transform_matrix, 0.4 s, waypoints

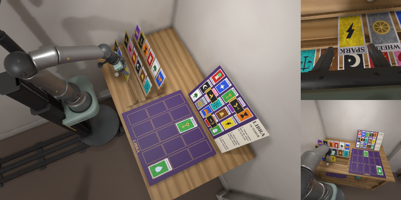R 398 17 942, 37 -1 -93, 4 100 0, 72. Camera 301 -595 1860, 16 35 -92, 91 -41 0
matrix: -0.928 0.038 0.371 0.398 0.036 0.999 -0.014 0.017 -0.372 0.000 -0.928 0.942; gripper: 0.072

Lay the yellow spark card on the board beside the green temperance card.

matrix: -0.928 0.039 0.371 0.414 0.036 0.999 -0.014 0.017 -0.372 0.000 -0.928 0.905
